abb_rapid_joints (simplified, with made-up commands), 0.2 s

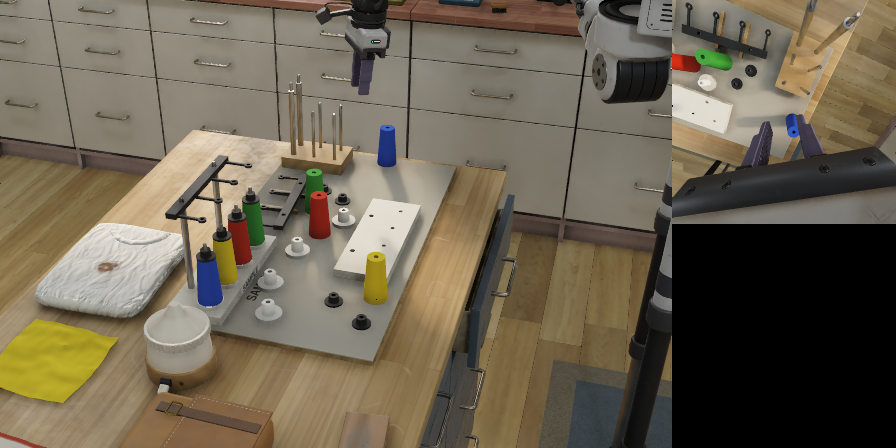R joints 64 109 -90 104 -71 79 4, 738 -73 196, 9 7 -99, 58 -81 0, 34. Torso joints 620. Base. Camera 234 1516 897, 28 -80 -52, -95 -33 -1
MoveAbsJ [64.2,109.4,-89.7,104.2,-71.2,79.3,3.6], v10, fine, tool0;
g_MoveTo 34.3;
Set_torso [620.3];
Set_base [0.0,0.0,0.0];

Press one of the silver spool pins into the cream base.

MoveAbsJ [61.9,110.1,-91.8,102.9,-72.5,77.2,13.8], v100, fine, tool0;
Set_base [-0.1,0.0,0.0];
